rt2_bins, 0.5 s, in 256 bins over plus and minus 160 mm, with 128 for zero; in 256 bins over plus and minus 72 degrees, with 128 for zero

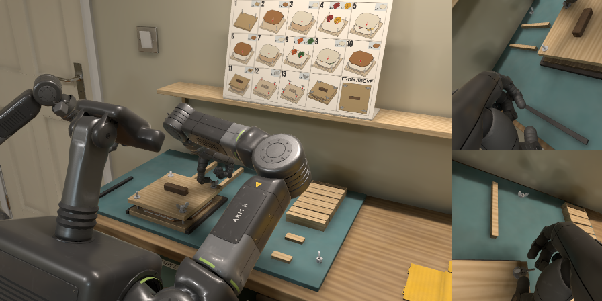R 598 -2 75, 0 6 -100, 87 -48 -3, 16, tips 17 25 106, 18 68 107, 6 44 80, -10 41 65, -22 39 58. L 496 309 130, 0 0 -100, -82 57 0, 16, tips 17 -25 107, 17 -68 108, 6 -44 74, -10 -40 66, -21 -39 59. Base. Camera -238 -512 578, 80 46 -39, 49 -87 -1

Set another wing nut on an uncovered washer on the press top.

0 185 112 149 107 130 152 214 128 128 128 128 129 128 128 126 122 128 128 128 128 128 128 128 128 128 128 128 128 213 128 128 128 128 128 128 128 128 128 128 128 128 128 128 128 128 128 128
